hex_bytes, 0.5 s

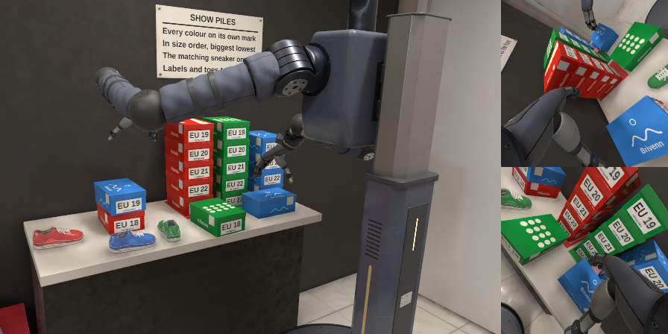R 90 362 1329, 7 100 4, -80 3 60, 96, tips 15 -25 115, 21 118 117, 4 119 117, -12 120 113, -28 115 94. L -374 234 1283, -30 91 27, -78 -7 -62, 96, tips 15 25 116, 22 -118 116, 4 -120 117, -12 -120 113, -28 -114 95. Base. Camera 508, 1 23 97, 100 -4 0

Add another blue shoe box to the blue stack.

80080080080080080000D800800800800800800800800800800800800800800800A489C9C987CE7EA7F6019800800800800800800800800800800800800800800800800800800
